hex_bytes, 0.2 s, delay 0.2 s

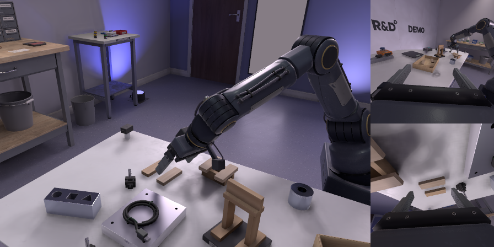R -15 439 658, -43 83 35, -72 -9 -68, 97. L 777 308 391, -99 7 -9, -9 0 100, 110. Base. Camera 493, 1 43 90, 100 -3 0

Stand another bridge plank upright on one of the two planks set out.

7F67A17977FF8E797A94A800800800800800800000800800800
